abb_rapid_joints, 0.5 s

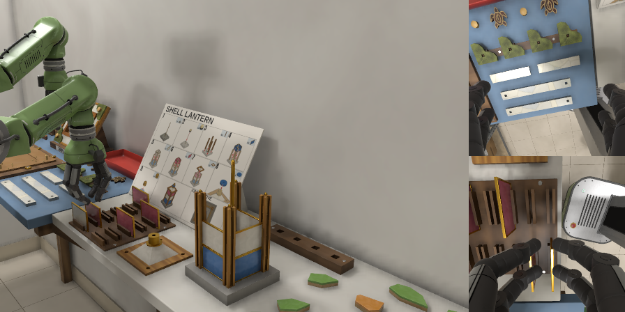R joints -42 -26 70 58 134 127 -17, 362 55 105, 1 0 -100, -97 -24 -1, 12, tips 18 -14 147, 18 14 147, -18 14 147, -18 -14 147. L joints 36 -36 90 64 71 -161 125, 359 402 224, 0 0 -100, 0 -100 0, 126, tips 18 74 147, 18 -74 147, -18 -74 147, -18 74 147. Torso joints 839. Base. Camera 158 -1080 561, 45 84 -30, 88 -47 1
T_ROB_R: MoveAbsJ [-42.3,-25.7,69.7,58.2,134.1,127.4,-17.1], vmax, fine, tool0;
T_ROB_R: g_MoveTo 12.0;
T_ROB_R: Set_thumb [18.3,-13.9,146.7];
T_ROB_R: Set_index [18.4,14.1,146.6];
T_ROB_R: Set_middle [-18.4,14.0,146.6];
T_ROB_R: Set_ring [-18.4,-13.9,146.6];
T_ROB_L: MoveAbsJ [36.2,-36.5,89.7,64.1,71.3,-160.9,125.1], vmax, fine, tool0;
T_ROB_L: g_MoveTo 126.1;
T_ROB_L: Set_thumb [18.4,74.0,146.6];
T_ROB_L: Set_index [18.4,-74.1,146.5];
T_ROB_L: Set_middle [-18.4,-74.1,146.5];
T_ROB_L: Set_ring [-18.4,74.1,146.5];
Set_torso [838.8];
Set_base [0.0,0.0,0.0];

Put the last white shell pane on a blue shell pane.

T_ROB_R: MoveAbsJ [-48.4,-18.1,60.4,55.7,138.9,120.9,-6.9], vmax, fine, tool0;
T_ROB_R: Set_thumb [18.3,-14.0,146.7];
T_ROB_R: Set_index [18.4,13.7,146.5];
T_ROB_R: Set_middle [-18.4,13.5,146.6];
T_ROB_R: Set_ring [-18.4,-13.1,146.6];
T_ROB_L: MoveAbsJ [36.2,-36.6,89.8,64.1,71.3,-160.9,125.2], vmax, fine, tool0;
Set_base [0.2,-0.1,0.0];
